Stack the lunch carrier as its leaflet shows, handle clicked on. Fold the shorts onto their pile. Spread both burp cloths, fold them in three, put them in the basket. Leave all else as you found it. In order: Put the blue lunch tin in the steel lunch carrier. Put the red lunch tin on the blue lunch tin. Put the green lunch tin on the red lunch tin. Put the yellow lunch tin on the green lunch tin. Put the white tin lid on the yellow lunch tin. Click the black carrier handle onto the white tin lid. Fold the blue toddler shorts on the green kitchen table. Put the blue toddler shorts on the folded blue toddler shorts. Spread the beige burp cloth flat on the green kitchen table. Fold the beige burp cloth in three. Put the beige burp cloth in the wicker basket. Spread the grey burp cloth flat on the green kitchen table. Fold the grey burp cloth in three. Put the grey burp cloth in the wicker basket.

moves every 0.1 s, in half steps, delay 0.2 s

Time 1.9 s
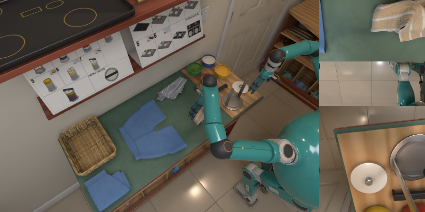C557 R645750447500600499416499446126t500425646i512574647m488574647e715703472 L552744399500600499584500555126t500575645i512426647m488426647e559707328

hold
R500494500e497508505 L500494500
R500482500e490518510 L502482500e493504504
R500466500e484514512 L502466500e490500508
R500452500502500502500e483502508 L500454498500500500500e492488508
R500444500e484492501 L500442498e496476509
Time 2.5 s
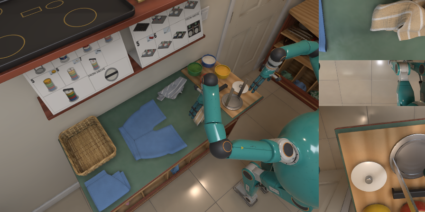C557 R646746447499600499416499446126t500425646i512574647m488574647e713705474 L552740399500600499584500554126t500575645i512426647m488426647e557707330

R502448500e487486499 L500448498e496476511
R500456500e491480498 L500454500500500500500e498474509
R500458500e493476495 L500458502e499470504
R500458500e493476495 L500458500e499470504
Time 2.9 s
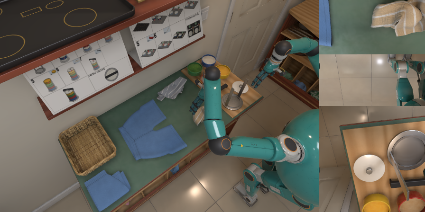C557 R646734447499600500416499446126t500425646i512574647m488574647e710702474 L552728399500600500584500554126t500575645i512426647m488426647e557701332

R500458500e493478495 L500458500e499472506
R500466500e495482495 L500468502e501472504
R498482500498500498500e495494495 L498484502e502476500
R498500502e494510499 L498498502
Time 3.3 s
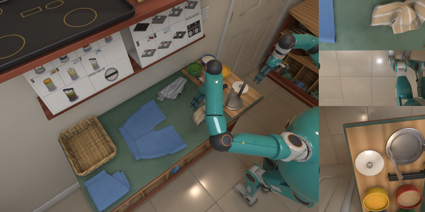C557 R646725447499600500416499445126t500425646i512574647m488574647e709697473 L552719399500600500584500554126t500575645i512426647m488426647e557695333

Re496512501 L498504500498500498500
L500502500
hold
hold
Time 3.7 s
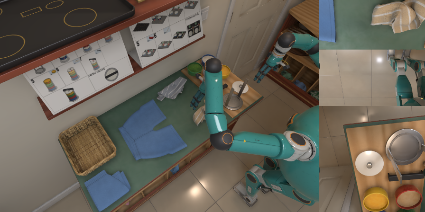C557 R645726447500600499416499446126t500425646i512574647m488574647e708699473 L552720399501600499584500554126t500575645i512426647m488426647e557693333

hold
R502498500
R504498501 B501501500
R506498501 B502503500
R506500501 B502504500
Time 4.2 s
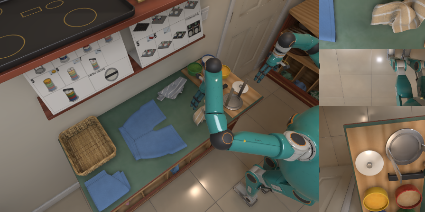C557 R646725447500600499416499446126t500425646i512574647m488574647e708698473 L552719399501600499584500554126t500575645i512426647m488426647e557693333

R508500498 B503504500
R512500497 B504504500
R515500501 B504505500
R516500500 B504506500
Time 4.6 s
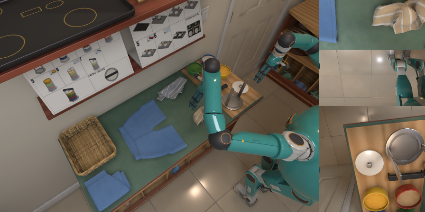C557 R645725447499600500416499446126t500425646i512574647m488574647e708699474 L550719399501600499584500554126t500575645i512426647m488426647e554693333

R518498498 B505507500
R518498498 B506508500
R520500500 B506508500
R522500499 B507509500
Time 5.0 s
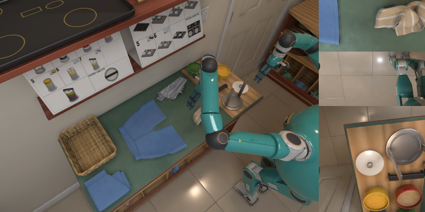C557 R646725447499600500416499446126t500425646i512574647m488574647e707699475 L547719399501600499584500554126t500575645i512426647m488426647e551693333

R524500499 B507510500
R524500499 B507510500
R524500499 B508510500
R528500498 B509511500
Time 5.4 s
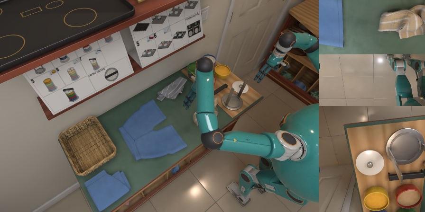C557 R646725447499600499416499446126t500425646i512574647m488574647e706699476 L542719400501600499584500554126t500575645i512426647m488426647e546693333

R529500500 B509512500
R529500500 B509512500
R530500497 B509512500
R532500497 B509513501
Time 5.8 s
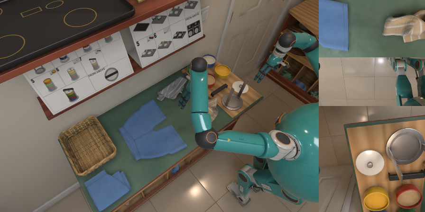C557 R646725447499600499416499446126t500425646i512574647m488574647e706700478 L535719400501600499584500554126t500575645i512426647m488426647e539693334

R533498499 B509513501
R532500497 B510513500
R534500499 B510513500
R535500500 B510514500
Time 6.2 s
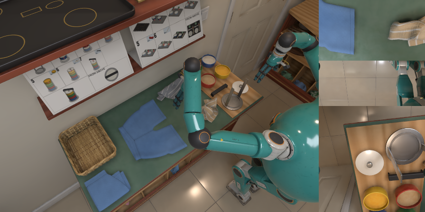C557 R646725447499600499416499445126t500425646i512574647m488574647e705700479 L528719400501600499584500555126t500575645i512426647m488426647e532693334

R534500499 B510514500
R532500497 B510514500
R534500497 B511514500
R534500499 B511513500
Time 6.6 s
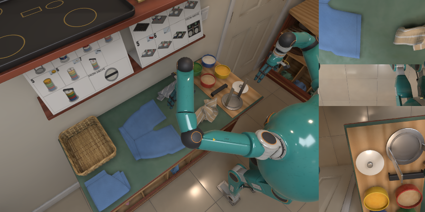C557 R646725447499600499416499445126t500425646i512574647m488574647e705700479 L521719401501600499584500555126t500575645i512426647m488426647e525693334

R533500501 B510513500
R534500499 B509513500
R534500497 B510514500
R532500497 B510513500
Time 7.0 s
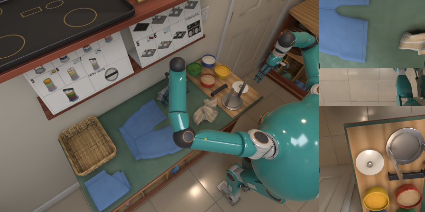C557 R646725447499600499416499445126t500425646i512574647m488574647e705700479 L513719402501600499584500555126t500575645i512426647m488426647e517693335

R529500500 B509513500
R531500499 B509512500
R530500497 B509511500
R528500498 B509511500
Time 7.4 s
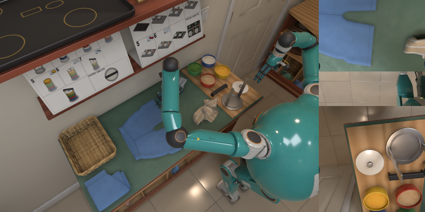C557 R646725447499600499416499445126t500425646i512574647m488574647e706699477 L506719402501600499584500555126t500575645i512426647m488426647e510693335

R527500500 B508511500
R526500498 B507511500
R526500496 B507510500
R522500497 B507509500
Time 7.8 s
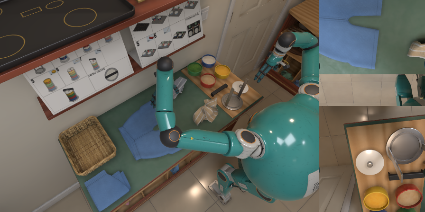C557 R646725447499600499416499445126t500425646i512574647m488574647e707699475 L500719402501600499584500555126t500575645i512426647m488426647e504693336

R520500500 B507508500
R520500500 B506508500
R518500500 B505507500
R516500499 B504506500
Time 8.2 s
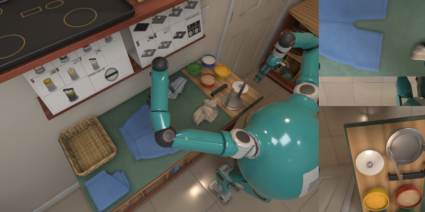C557 R646725447499600499416499445126t500425646i512574647m488574647e708698473 L495719403501600499584500555126t500575645i512426647m488426647e500693336

R514500499 B504506501
R512500499 B504505500
R510500500 B503504500
R508500500 B502503500
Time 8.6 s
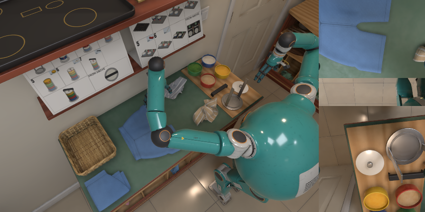C557 R646725447499600499416499445126t500425646i512574647m488574647e709698471 L492719402501600499584500555126t500575645i512426647m488426647e497693336

R508500500 B502503500
hold
hold
hold
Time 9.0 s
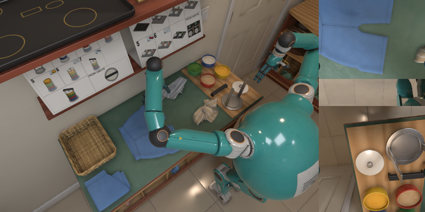C557 R646725447499600499416499445126t500425646i512574647m488574647e710697470 L490719403501600499584500555126t500575645i512426647m488426647e495693336

R502500500
hold
hold
R486502511500486500500t500504500i500496500m500496500e489498505
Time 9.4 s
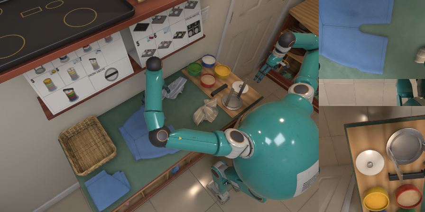C557 R646725447499600499416499445126t500425646i512574647m488574647e710697470 L490719403501600499584500555126t500575645i512426647m488426647e495693336

R475504524500470500500t500512504i500491503m500491503e478504513
R469504527500464500500t500503500i500498500m500498500e474502514
R469504527502466500500t500512503i500491502m500491502e476498511
R469506527502466500500t500529503i500477504m500477504e477494509
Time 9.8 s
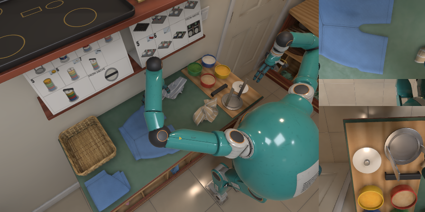C557 R642726450500600499425499434120t500431647i512569648m488569648e706698472 L490719403501600499584500555126t500575645i512426647m488426647e495693336

R471506527502464500500t500503500i500498500m500498500e481496508
R471504527500466500500t500489496i500508497m500508497e479498509
R473504524500470500500e481494506
R483502514502482500500
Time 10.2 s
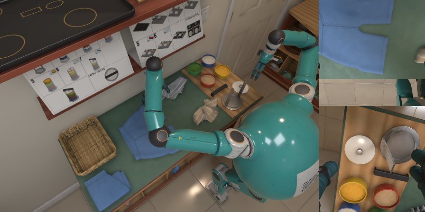C557 R636727456500600500445500416094t500446650i512557650m488557650e701697474 L490719403501600499584500555126t500575645i512426647m488426647e495693336

hold
hold
R502500502
hold
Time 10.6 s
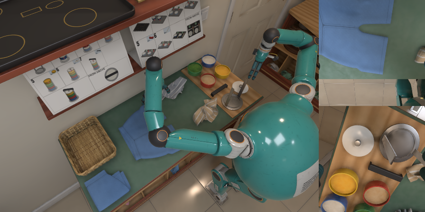C557 R633727459500600500455500411122t500430645i512569647m488569647e700696475 L490719403501600499584500555126t500575645i512426647m488426647e495693336

R499500504t500498500i500502500m500502500
R486504521e496496501
R473510543498498500500e488488501
R461512564e482488504
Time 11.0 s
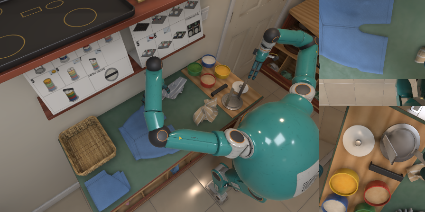C557 R632727460500600500454501411125t500429645i512571646m488571646e700696475 L490719403501600499584500555126t500575645i512426647m488426647e495693336

R453514576e466500512
R450520581e462500513
R450524581e458504513
R450528581
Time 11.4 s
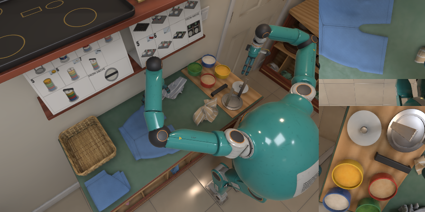C557 R624731474500600499455499411126t500428645i512571646m488571646e693695477 L490719403501600499584500555126t500575645i512426647m488426647e495693336

R450536579
R449540577
R451542574
R451544574
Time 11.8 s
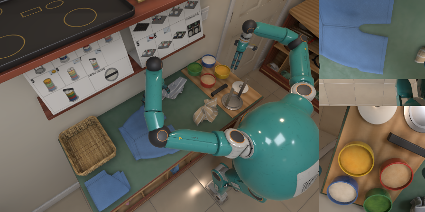C557 R613737492500600500455500411126t500428645i512571646m488571646e682699480 L490719403501600499584500555126t500575645i512426647m488426647e495693336

R451546574500502502500e438520508
R451546574e435514502
R451546574
R450546570
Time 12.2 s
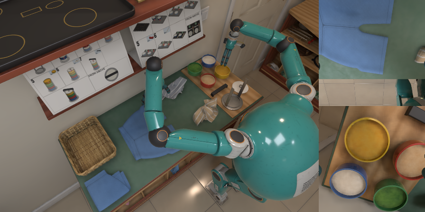C557 R603747509500600499454499411126t500428645i512571646m488571646e668704482 L490720403501600498584500555126t500575645i512426647m488426647e495693336

R453560566500500500500
R456558561
R462558551
R471546537
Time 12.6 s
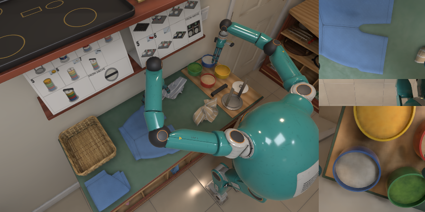C557 R593758524500600499455500411126t500428645i512571646m488571646e648709479 L490719403501600499584500555126t500575645i512426647m488426647e495693336

R479534525500500502500
R487522515
R495512505
hold
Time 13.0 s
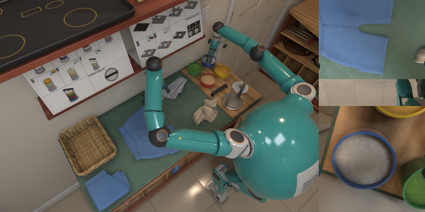C557 R588767532500600499455499411126t500428645i512571646m488571646e631712471 L490719403501600499584500555126t500575645i512426647m488426647e495693336

hold
hold
B504499500
B512496500
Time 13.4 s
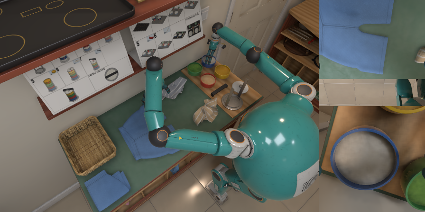C557 R587768532500600500455500411126t500428645i512571646m488571646e631712471 L490719403501600499584500555126t500575645i512426647m488426647e495693336

B518494500
B515495500
hold
hold
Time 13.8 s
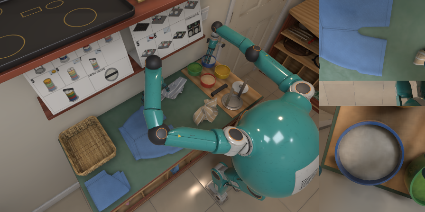C557 R586768538500600500455500411126t500428645i512571646m488571646e629712477 L489719408501600499584500555126t500575645i512426647m488426647e494693342

hold
hold
hold
hold
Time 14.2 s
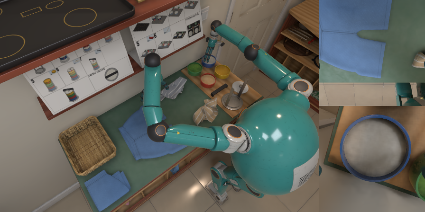C557 R586767538500600500455500411126t500428645i512571646m488571646e629712477 L489719408501600499584500555126t500575645i512426647m488426647e494693342

hold
hold
hold
hold
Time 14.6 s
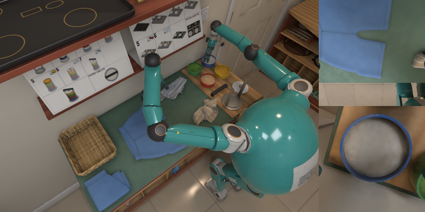C557 R586768538500600500455500411126t500428645i512571646m488571646e629712477 L489719408501600499584500555126t500575645i512426647m488426647e494693342

R501514496
R504530491
R505538493
R501538496
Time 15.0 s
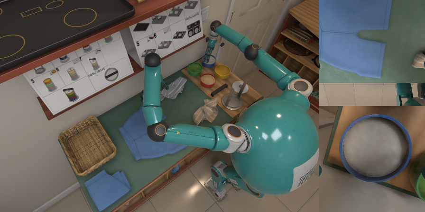C557 R586770537500600500455500411126t500428645i512571646m488571646e634714480 L489719408501600499584500555126t500575645i512426647m488426647e494693342

R500536498
R502530500
R500516500
hold
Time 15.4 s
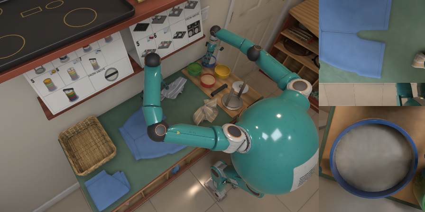C557 R586778536500600500455500411126t500428645i512571646m488571646e636718481 L489719409501600499584500555126t500575645i512426647m488426647e494693342

hold
R500500500t500506500i500495500m500495500
hold
Rt500506500i500495500m500495500
Rt500503500i500495500m500495500
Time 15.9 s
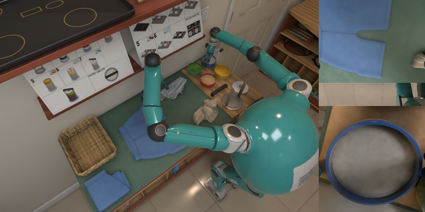C557 R586779536500600500455500411117t500433645i512567647m488567647e636719481 L489719409501600499584500555126t500575645i512426647m488426647e494693342

Rt500502500i500495500m500495500
Rt500502500i500495500m500495500
Rt500503500i500495500m500495500
Rt500503500i500495500m500495500
Rt500503500i500495500m500499500
Rt500504502i500497501m500496501
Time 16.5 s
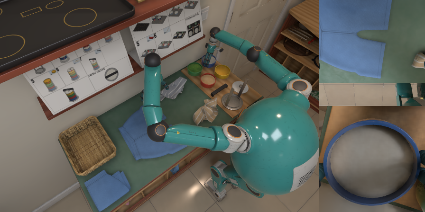C557 R586779536500600500455500411107t500437645i512560647m488560647e636719481 L489719409501600499584500555126t500575645i512426647m488426647e494693342

Rt500515503i500490502m500489502
Rt500525502i500482502m500481502
Rt500527501i500479501m500479501
Rt500527500i500478500m500478500
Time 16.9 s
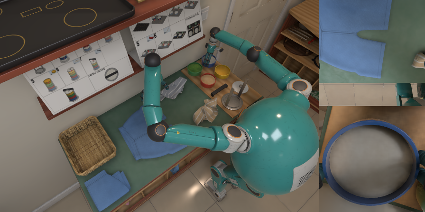C557 R586779536500600500455500411104t500438646i512559647m488559647e636719481 L489719409501600499584500555126t500575645i512426647m488426647e494693342

hold
Rm500478501
Ri500479501
R500496500
R502474498
R503446493
R504426483500498500500
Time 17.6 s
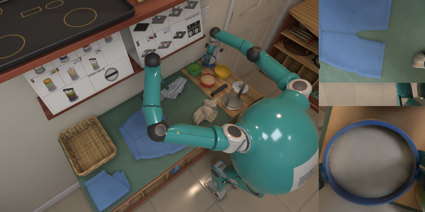C557 R586779536500600500455500411102t500438646i512558647m488558647e637718481 L489719409501600499584500555126t500575645i512426647m488426647e494693342

R507420468500496500500
R513428446500492500500e570466521
R517444429500488500500e576472520
R521452420500486500500
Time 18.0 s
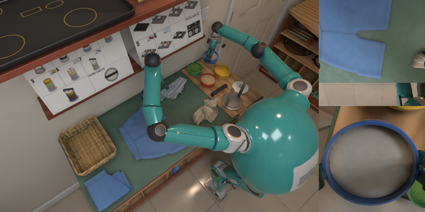C557 R587763531500600500456500410102t500438646i512558647m488558647e648711485 L489719409501600499584500555126t500575645i512426647m488426647e494693342

R520454416500486500500
R518454414498488498500
R518454414498488498500
R518452414498486500500
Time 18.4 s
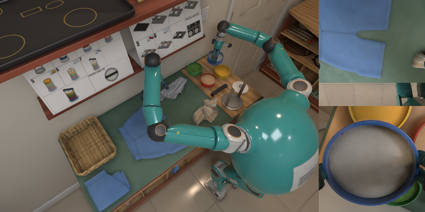C557 R591753513500600501466501406102t500439646i512558647m488558647e661707487 L489719409501600499584500555126t500575645i512426647m488426647e494693342

R518454414500486500500e528472498
R518454414500486500500e525458494
R518454414498488498500e519454492
R516454415498488500500
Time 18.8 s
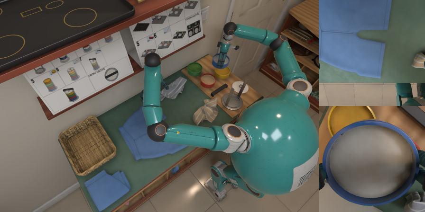C557 R596743495500600501475501403102t500439646i512558647m488558647e668700487 L489719409501600499584500555126t500575645i512426647m488426647e494693342

R518456414498486500500
R522462413498486498500e512462489 Le500500500
R526468412500488498500e515452486
R534478411500492500500
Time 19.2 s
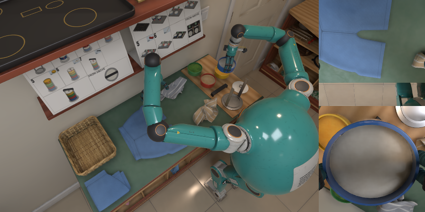C557 R600734476500600500485500401102t500439646i512558647m488558647e671692485 L489719409501600499584500555126t500575645i512426647m488426647e494692342

R538488412498494500500
R537494418498494500500
R535498425
R525498439498498500500
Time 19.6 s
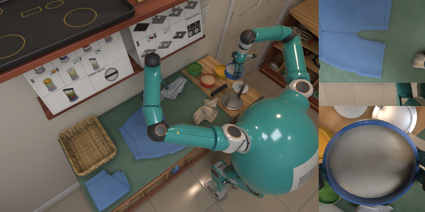C557 R607730456500600501491501400102t500439646i512558647m488558647e675687483 L489719409501600499584500555126t500575645i512426647m488426647e494693342

R519500455498498498500
R511500475
R505498493500498500500
R500498500
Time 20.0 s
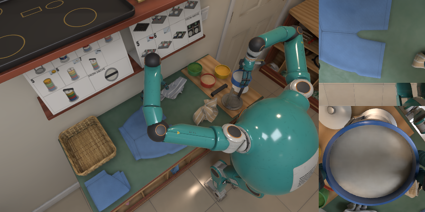C557 R613730444500600500493500400102t500439646i512558647m488558647e675686483 L489719409501600499584500555126t500575645i512426647m488426647e494693342

hold
hold
hold
R500518498e502502502
R499538496e501510504
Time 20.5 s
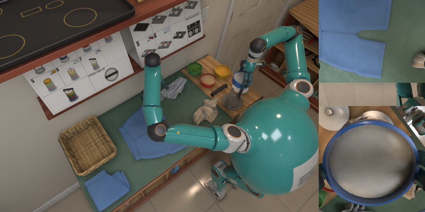C557 R613730444500600500493500400102t500439646i512558647m488558647e675686483 L489719409501600499584500555126t500575645i512426647m488426647e494693342

R500548498e497520507
R500548500e502524510
R498546500e502520508
R500546500
